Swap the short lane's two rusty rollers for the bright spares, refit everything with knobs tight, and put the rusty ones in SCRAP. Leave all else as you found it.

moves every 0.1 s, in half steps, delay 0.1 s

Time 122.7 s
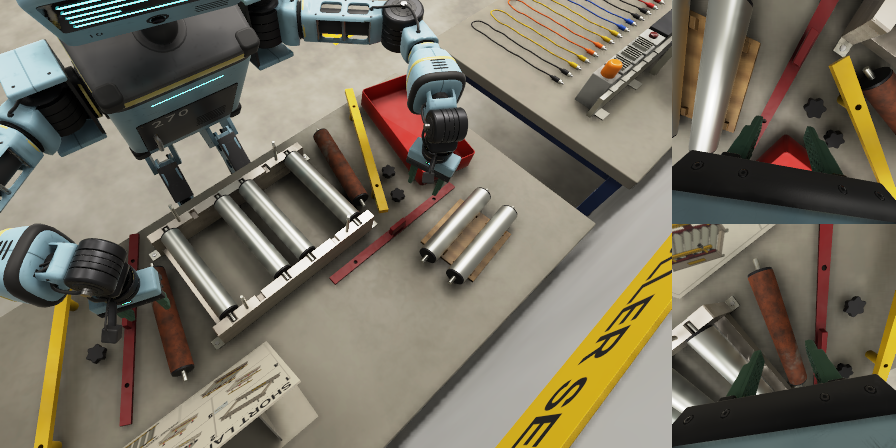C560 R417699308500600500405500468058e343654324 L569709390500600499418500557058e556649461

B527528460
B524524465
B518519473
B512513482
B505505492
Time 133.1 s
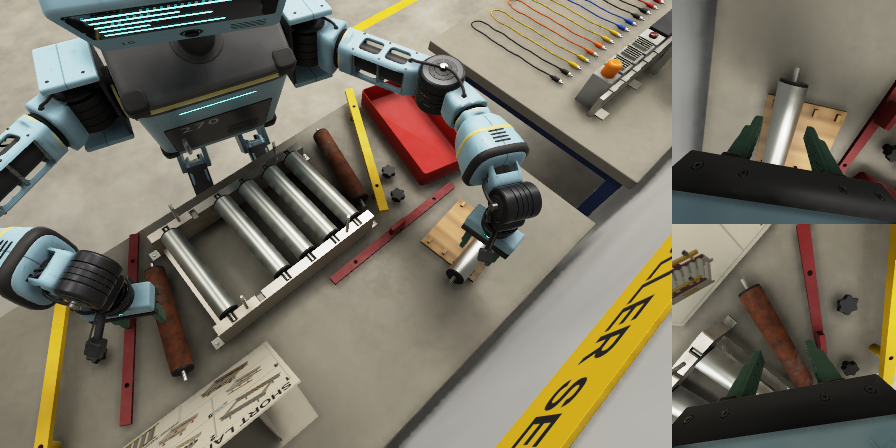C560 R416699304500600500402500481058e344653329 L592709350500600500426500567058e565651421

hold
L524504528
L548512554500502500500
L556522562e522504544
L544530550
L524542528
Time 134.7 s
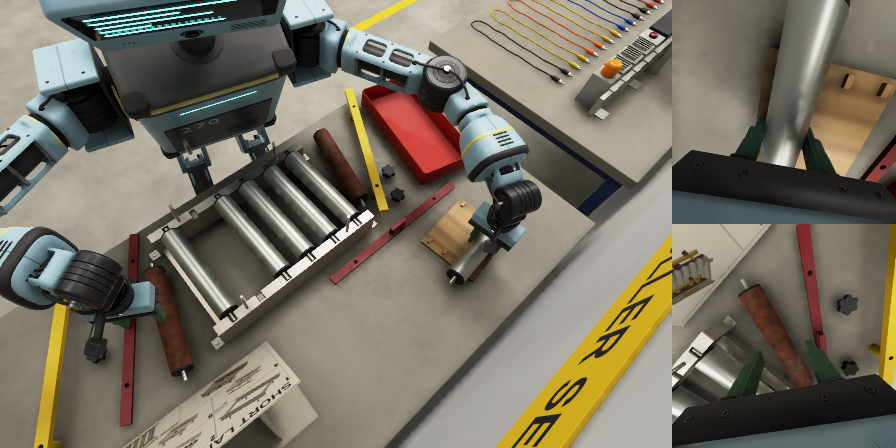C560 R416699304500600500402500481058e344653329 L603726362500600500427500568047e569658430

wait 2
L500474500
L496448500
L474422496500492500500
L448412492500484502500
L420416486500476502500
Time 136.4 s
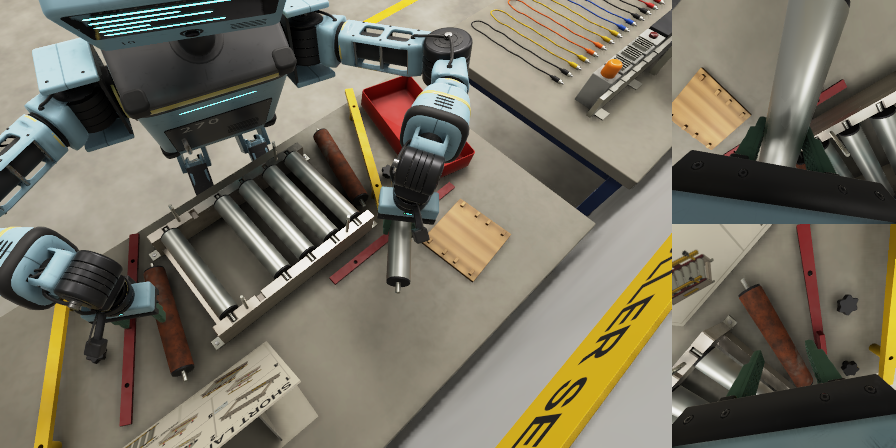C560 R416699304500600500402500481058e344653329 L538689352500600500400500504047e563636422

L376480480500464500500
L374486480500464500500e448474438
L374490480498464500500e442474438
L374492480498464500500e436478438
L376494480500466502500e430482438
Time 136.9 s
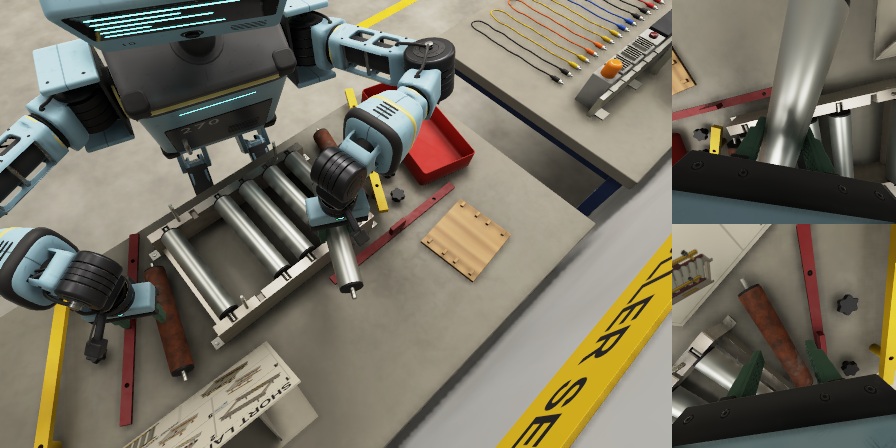C560 R416699304500600500402500481058e344654329 L507686347500600500404500472047e552631408

L376502482500466502500e424490438
L378508480498466500500e418490442
L382514480500470500500e414496446
L390516482500472502500e418502454
L414518488500478502500e434506466
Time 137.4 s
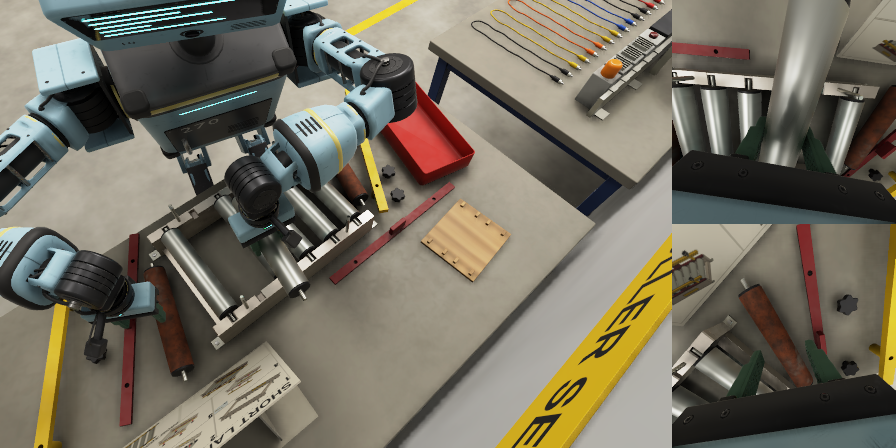C560 R416699304500600500402500481058e344654329 L471688340500600500419500441047e526629389

L440514492498486500500e452504478
L470506496e476502490
L492500498500498500500e494500498
Le500500500
hold
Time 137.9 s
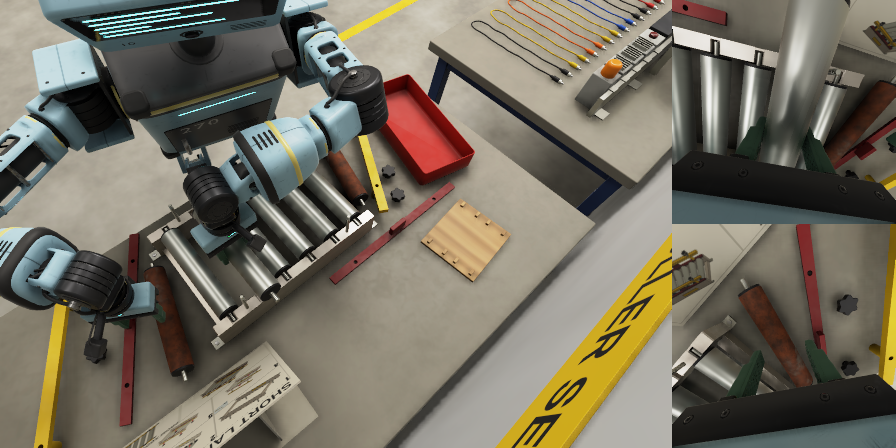C560 R416699304500600500402500481058e344653329 L460691339500600500425500434047e519630386

hold
hold
hold
L488508510
L474522522
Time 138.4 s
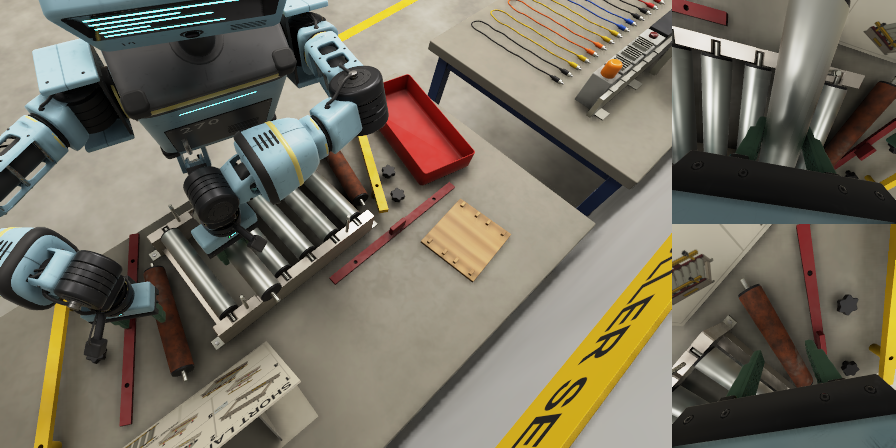C560 R416699304500600500402500481058e344653329 L459692339500600500425500434047e519630386

L460532532
L452538536
L458540532
L472542522
L486552512
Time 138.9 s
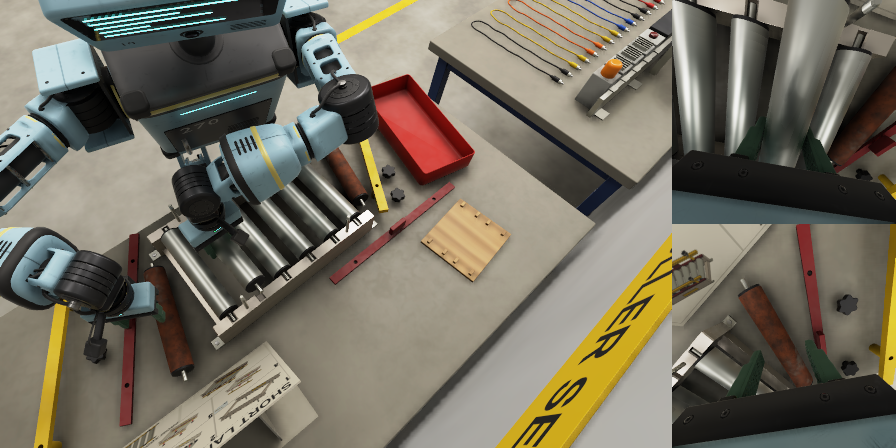C560 R416699304500600500402500481058e344653329 L448703347500600500425500434047e514634383

L496560504
L500560500
L500550500
L500526500
L500504500
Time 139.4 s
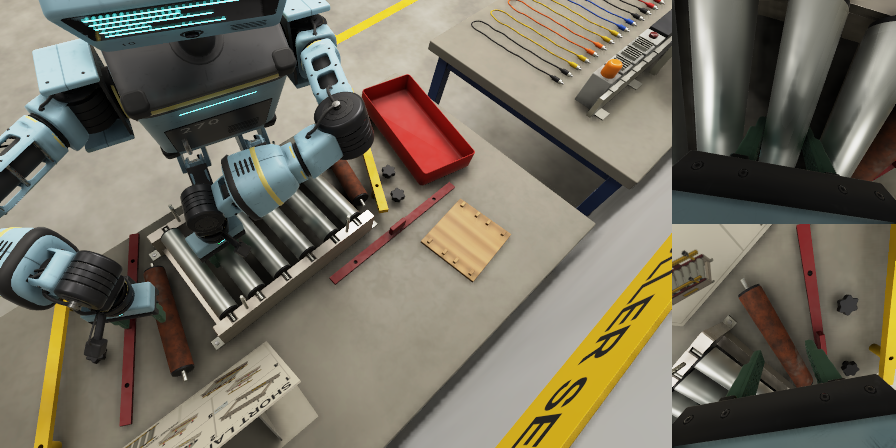C560 R416699304500600500402500481058e344653329 L448717348500600500425500434047e513641382

hold
hold
L500506500500500500511
hold
hold
hold
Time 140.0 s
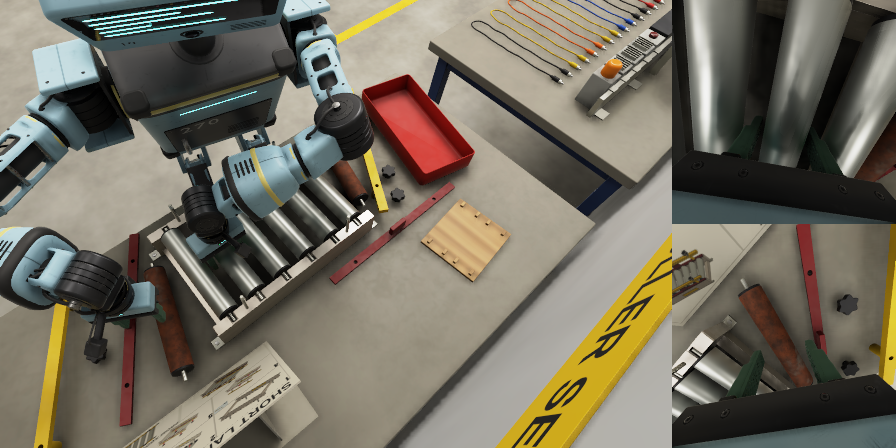C560 R416699304500600500402500481058e344653329 L448718348500600500425500434058e513642382

R500490500 L500486500
R500470500 L500464500
R492470496500502498500 L502442500e502462508
R480492490500508500500 L502432502
R462520482500514500476 L510438500500496500500
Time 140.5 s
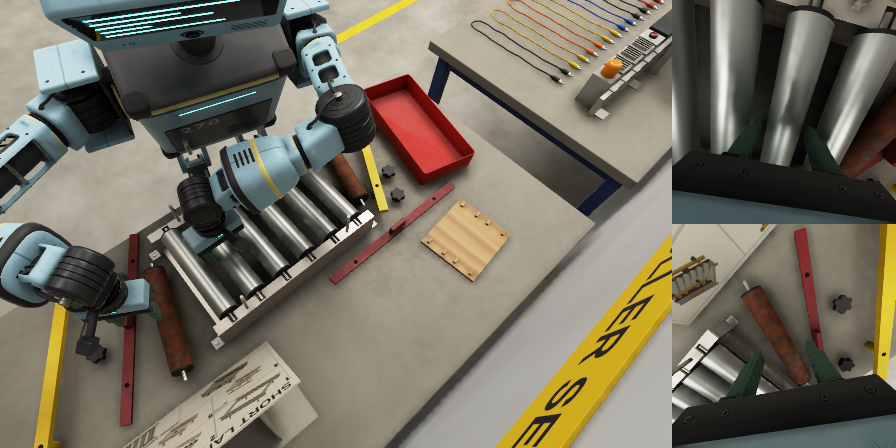C560 R414695303500600500401500483058e343652330 L448707348500600500425500434058e514635383

R448546474500520500500 L532452498500490500500
R440564470500522500500 L562468494500480500476
R440568470500522500500 L594484492500472500500
R446560474500518500500 L614498492500466500500
R458546480500514500500 L624506490500462500500
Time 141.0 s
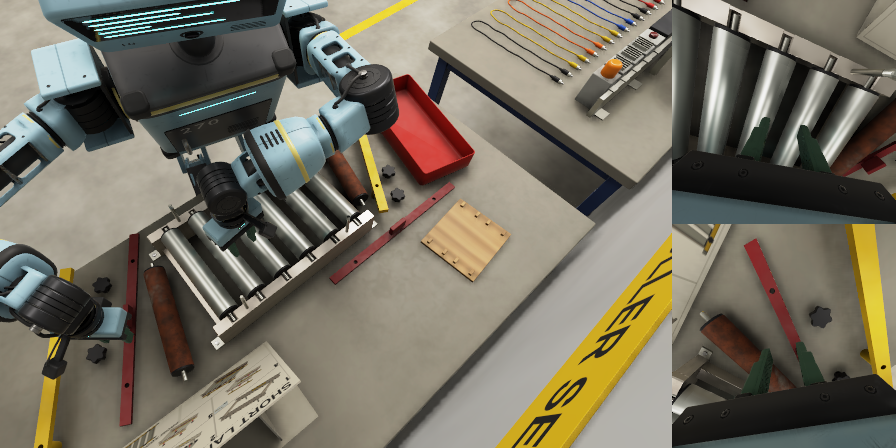C560 R399710296500600500400500502034e333658335 L468699346500600499441499420034e529631390

R474526488500508500500 L624510490502462500500
R488510494 L624514490502462500500
R498502498 L624516490500462500500
L622516490500464498500e554504546
L624516490500464498500
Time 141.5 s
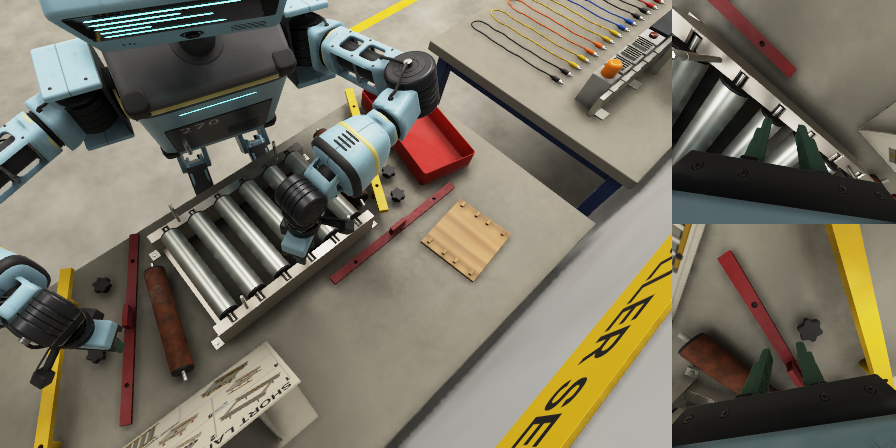C560 R395714294500600500400500506034e331659337 L502703344500600500473500404034e548633403

L622516490500464500500
L622520490500464500500
L622520490500466498500
L622518490500466498500
L622518492500466500500
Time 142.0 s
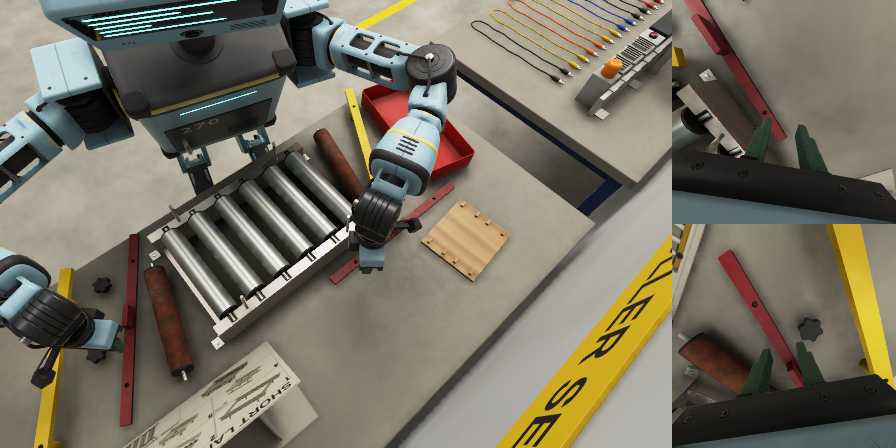C560 R395714294500600500400500506034e331659337 L535708341500600500506500400034e558638413

L622518492498466500500
L622518490498468498500e508514508
L618514490500470498500
L612510490500472500500
L594512492500476500500
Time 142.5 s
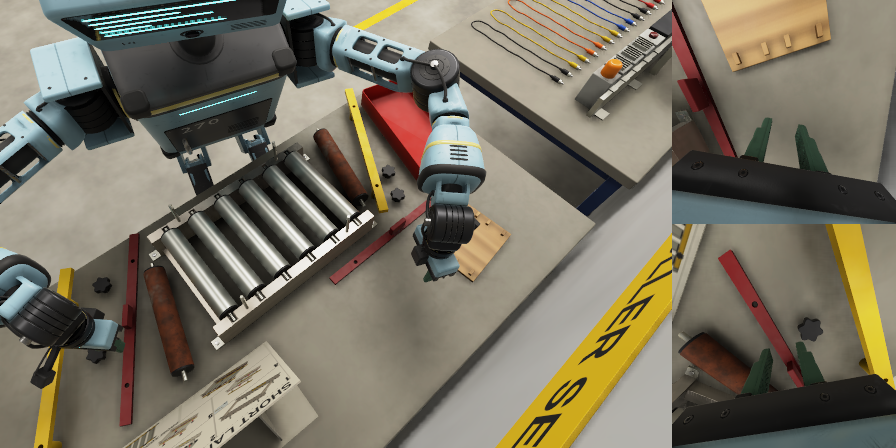C560 R395714294500600500400500506034e331659337 L568713339499600500536500407034e560644414

L570508494500482498500
L542504496500490498500
L518500498
hold
hold
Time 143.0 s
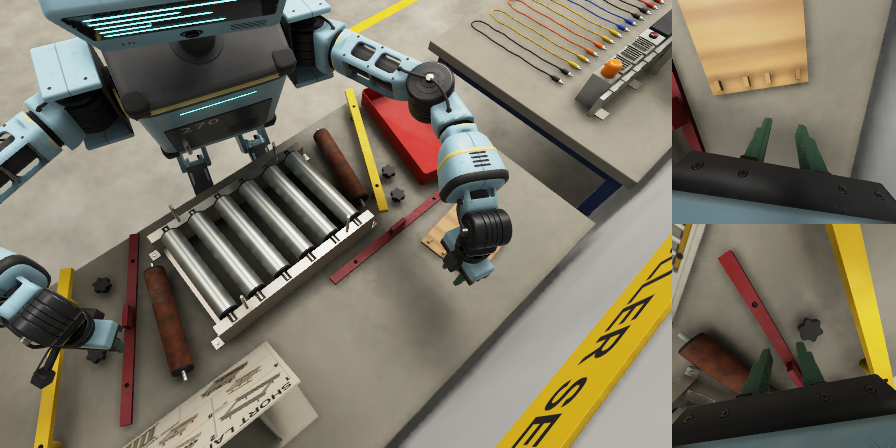C560 R395714294500600500400500506034e331659337 L579714338500600500544500410034e558647411

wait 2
B498498502
B494493509
B488485519
B481478528
B476472535
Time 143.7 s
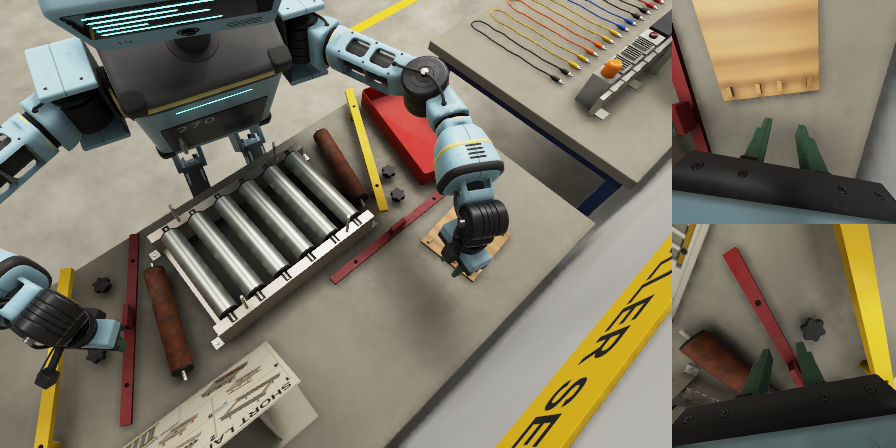C560 R397714294500600500400500501034e330659334 L577714348500600500548500413034e553647420

B474469540
B473467542
B473467541
B475470538
B478474534
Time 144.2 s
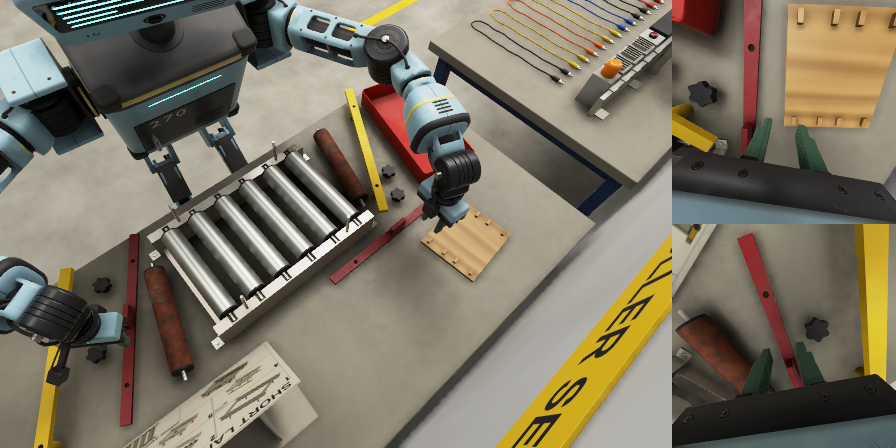C560 R398714296500600500401500485034e327659324 L568714377500600500561500421034e533647444

B483480526
B489487517
B496495507
hold
hold
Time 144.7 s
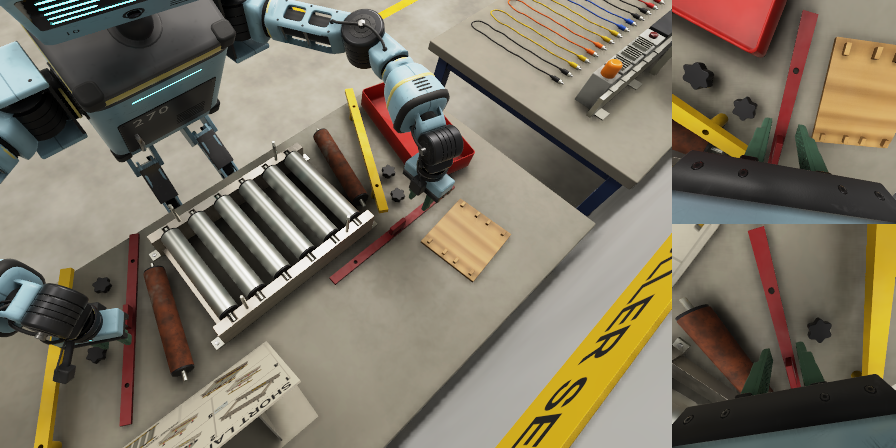C560 R399714297500600500402500480034e326659321 L564714387500600500566500425034e526647452

hold
hold
hold
hold
hold
R492504536 L482498486
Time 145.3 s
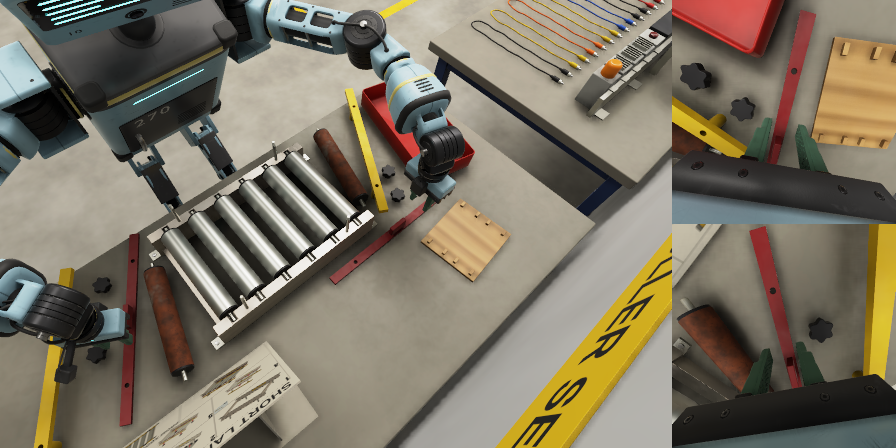C560 R399714297500600500402500480034e326659321 L564714387500600500566500425034e526647452

R484510568 L464496470
R482520574 L450494458
R484530564 L446496452500498500500
R490542536500498500500 L456506460
R498548512500498500466 L470516474
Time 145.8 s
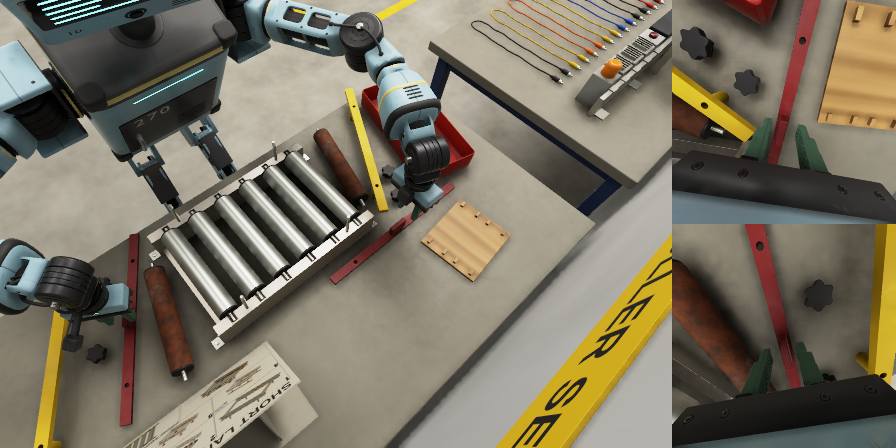C560 R395719312500600500402500480034e319661324 L553713377500600500566500425034e523646446

R500532502 L486532488
L496544496
L500546500
L500540500
L500522500
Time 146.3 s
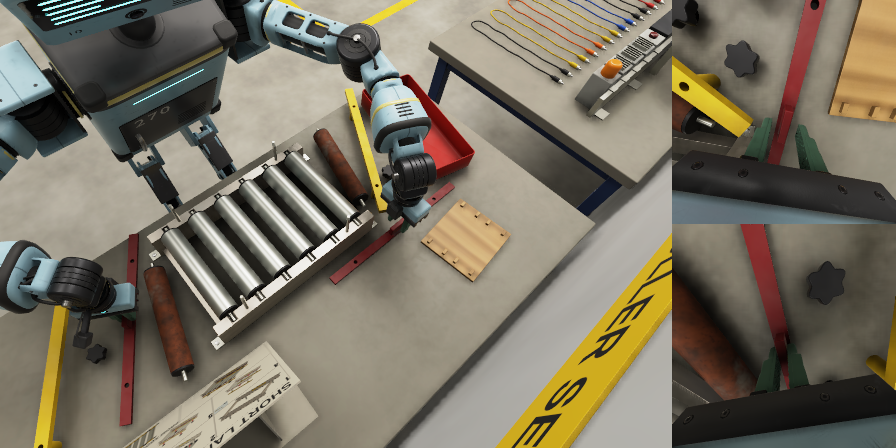C560 R395725313500600500402500479011e319662324 L551723375500600500566500425034e522652444

hold
hold
L502500500500500500466
hold
L500500500
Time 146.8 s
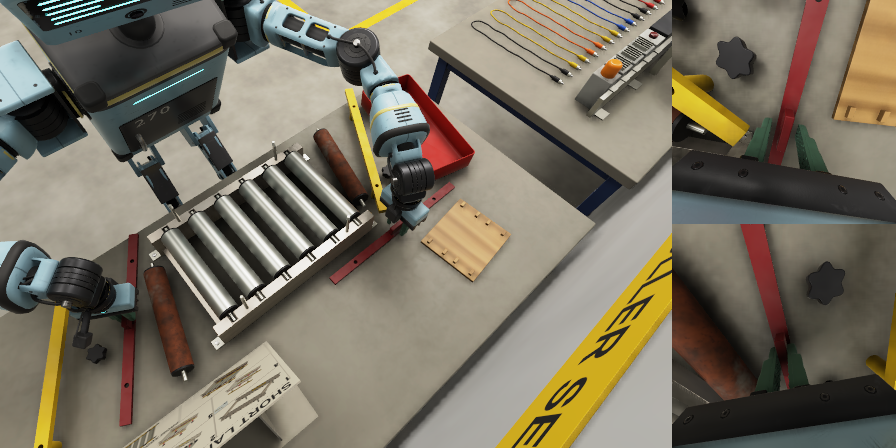C560 R395725313500600500402500479011e319662324 L551725375500600500566500425020e522652444

hold
hold
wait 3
R500478500 L500474500
R500454500 L498450498
R498434500 L486440490
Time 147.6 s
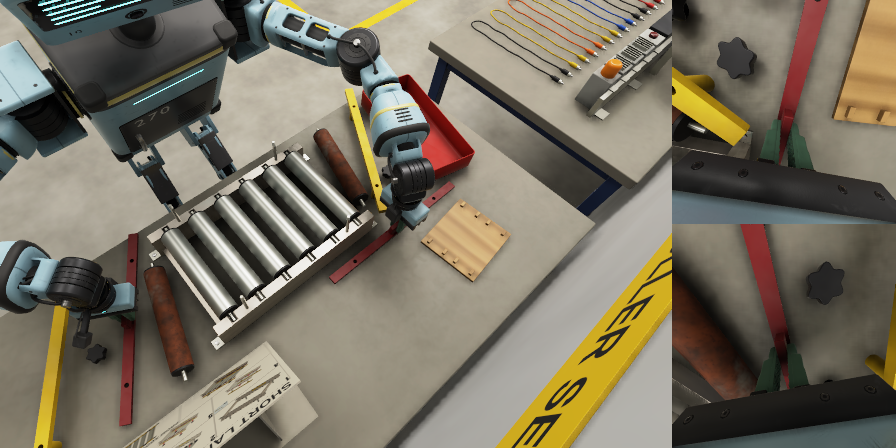C560 R395722313500600500402500479011e319661324 L551721375500600500566500425011e522649444

R500420502e502474498 L470442482
R508408512500506500500e512470494 L452440470
R518406526500514500500e522474490 L442440460
R530412546500524500500e532474486 L434442456
R540424562500532500500e548476482 L432444456
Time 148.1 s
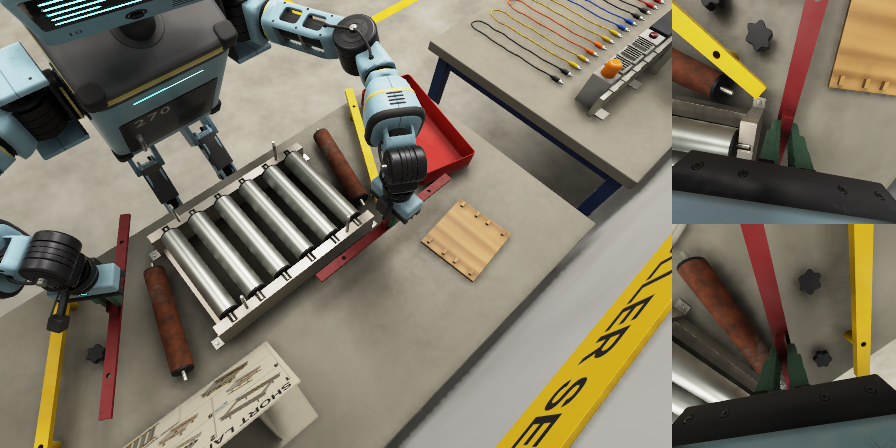C560 R398699317501600500401500487011e323654322 L539705367500600500566500425011e519641440

R546436572500536502500e558474480 L432444454
R550448578500540500500e570472482 L432446454
R554458582500542500500e572472482 L432446454
R556466584502542500500 L432448454
R556470588502544500500 L434448456e452472460
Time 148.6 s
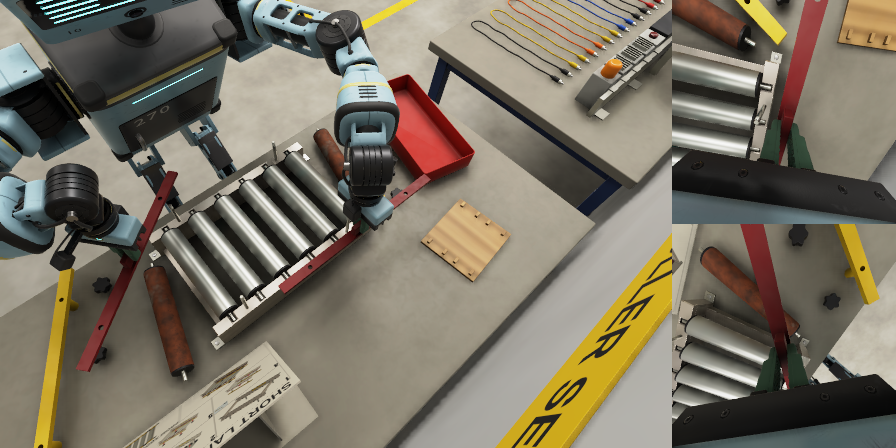C560 R411684338500600499403500523011e342647317 L521690354500600500566500425011e509634429

R558474588500544498500 L438446458e450470462
R558484588500544498500 L450460468
R558488590502542500500 L466472478
R558492588500540500500 L484484488
R554498584500538500500
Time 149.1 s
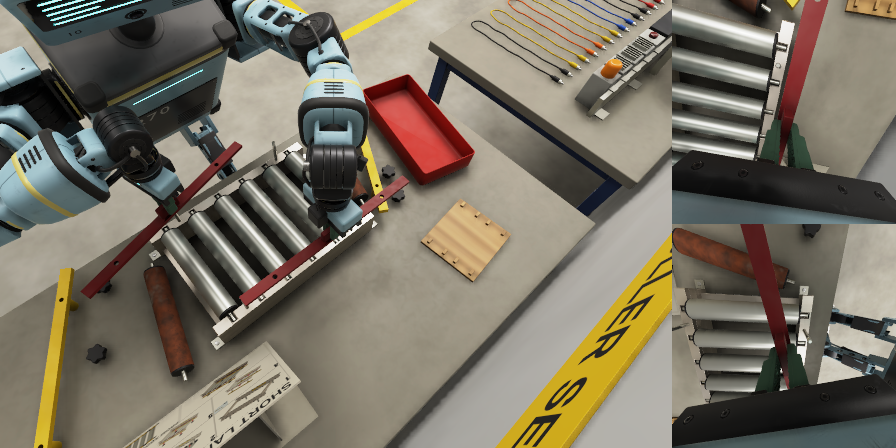C560 R427678362500600500420500560011e369638319 L508679345500600500566500425011e499629421

R544504568500530498500e572480522
R532506548502520498500e550484520
R516504526502510500500
hold
hold
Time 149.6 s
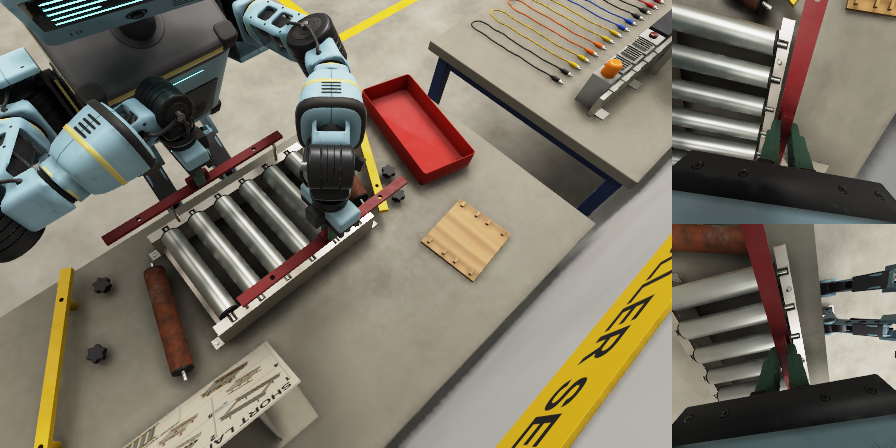C560 R436679376500600500434500575011e381635323 L507679345500600500566500425011e499630421

hold
hold
hold
hold
R514502522 L476500492
R526504548 L450504484
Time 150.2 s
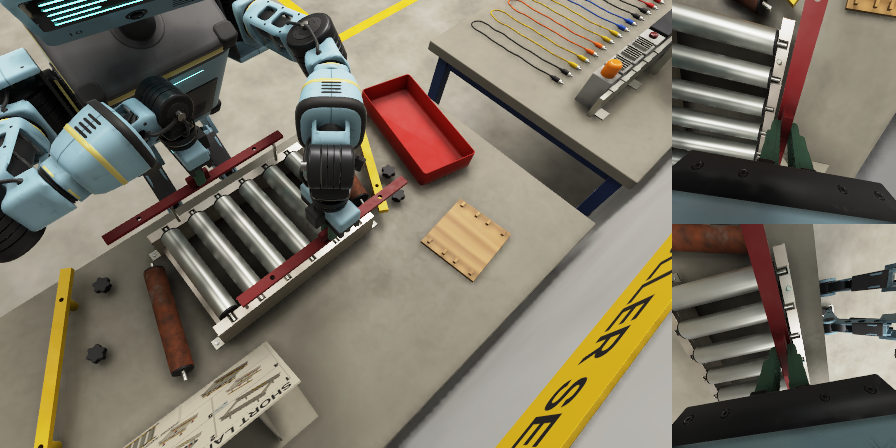C560 R437679377500600500434500575011e383635324 L506679345500600500566500425011e498629421

R532512562498500498500 L436512480
R534520562 L436520478498500500500
R526528546 L452528482
R516530528 L472530490
R506524514 L488524496
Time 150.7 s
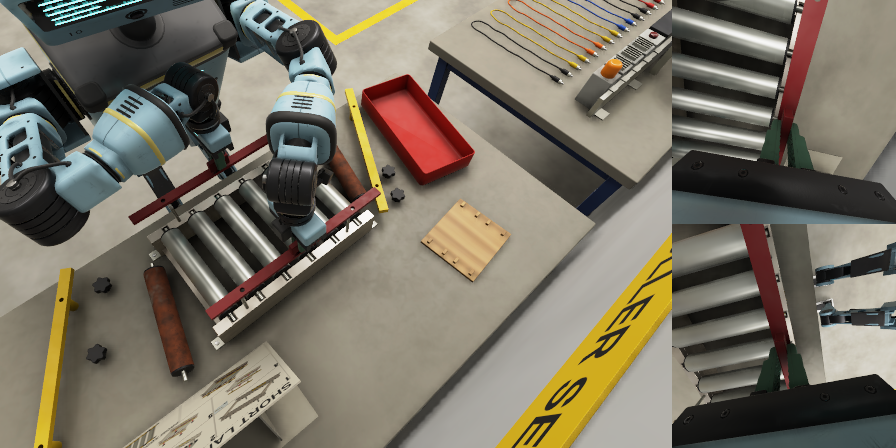C560 R444685391501600499434501575011e397636331 L492685340500600500566500425011e494631417

R500516504 L496516498
R498512500 L498512500
R500512500e498500498 L498512500
R500512500 L500512500
R500510500 L502512500
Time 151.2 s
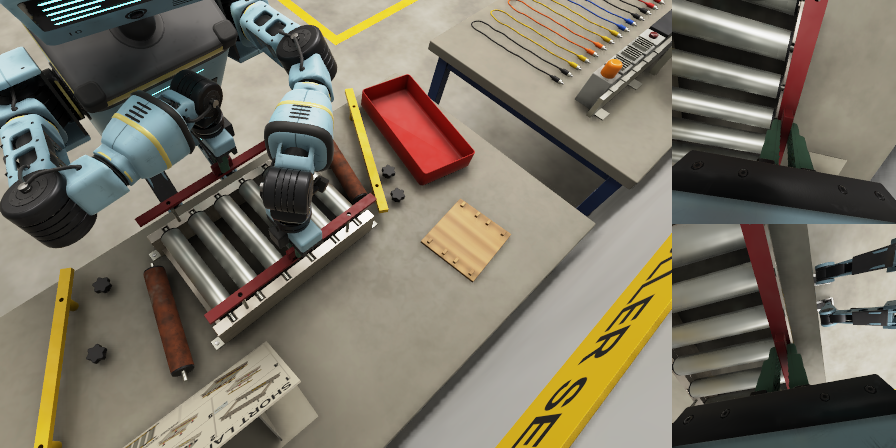C560 R444689391501600500434501575011e398637331 L491689340500600500566500425011e494633416

R500510500 L500510502
R500510500 L500508502
R500506500 L500506500
hold
hold
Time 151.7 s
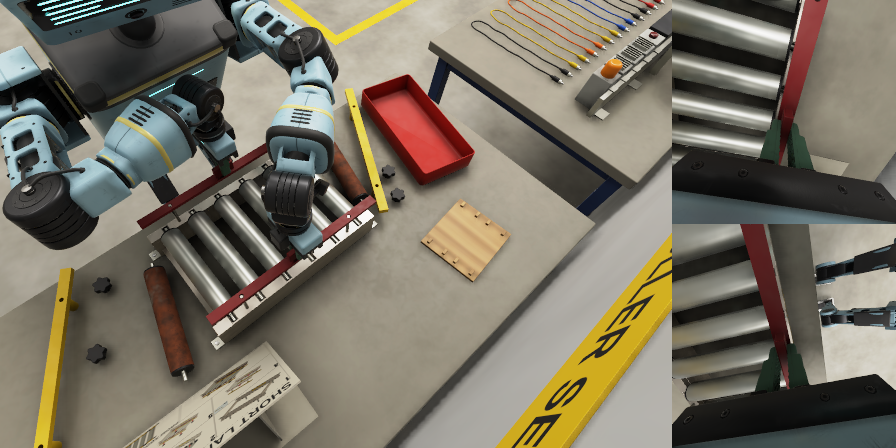C560 R444691391501600500434501575011e398638331 L491691340500600500566500425011e495634416

hold
R504504502 L498502498
R506506504 L494506494
R506506504500500500500 L496506496
R504504504 L496504498
R498504498 L502504502
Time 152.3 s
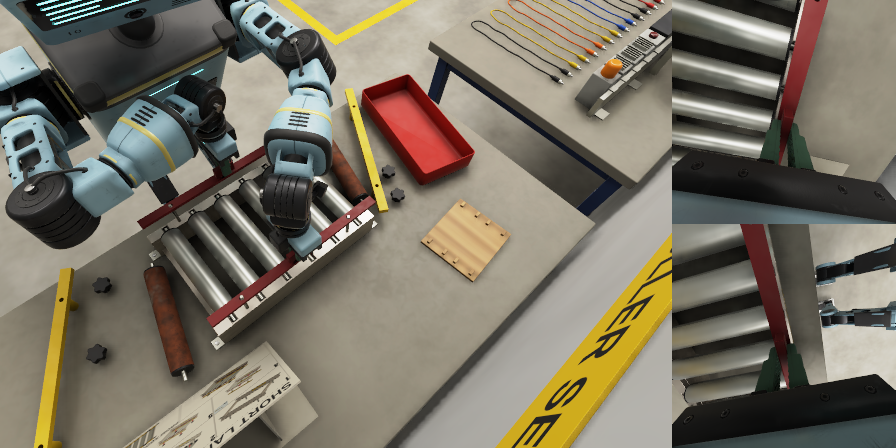C560 R445692392500600499434501575011e399638331 L491692339501600500567500425011e494634416

R494504494 L506504508
R492504492 L508502508
R494502496 L508500504
R494504502 L508502498
R494504508 L508502492
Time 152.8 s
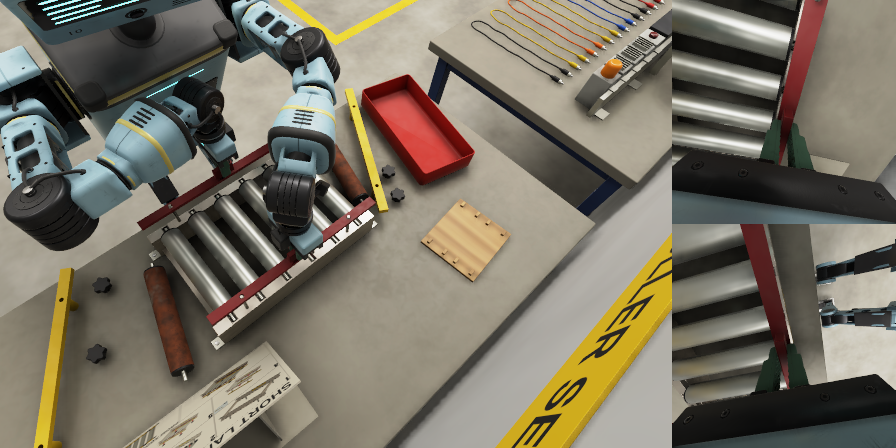C560 R444693391501600499434501575011e398639330 L491693340499600499566500425011e496635417

L506502492
R498502504 L504502494
R504502498 L498502500
R510502490 L492502508
R508500490 L492502510
